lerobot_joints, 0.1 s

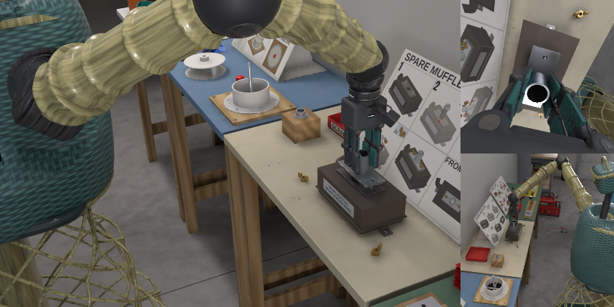R joints 141 49 22 112 -66 -58 -53, 670 -378 131, 0 0 -100, -100 -1 0, 31. Torso joints 662. Base. Camera 44 -1319 812, 28 82 -50, 93 -37 -7
{"j1.pos": 141.3, "j2.pos": 48.5, "j3.pos": 21.9, "j4.pos": 112.4, "j5.pos": -66.3, "j6.pos": -57.6, "j7.pos": -53.1, "grip.pos": 28, "t1.pos": 662.3, "forward.pos": 0.0, "left.pos": 0.0, "turn_left.pos": 0.0}

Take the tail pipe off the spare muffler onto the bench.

{"j1.pos": 142.9, "j2.pos": 48.1, "j3.pos": 23.1, "j4.pos": 113.0, "j5.pos": -65.2, "j6.pos": -59.4, "j7.pos": -52.3, "grip.pos": 0, "t1.pos": 661.2, "forward.pos": 0.0, "left.pos": 0.0, "turn_left.pos": 0.0}
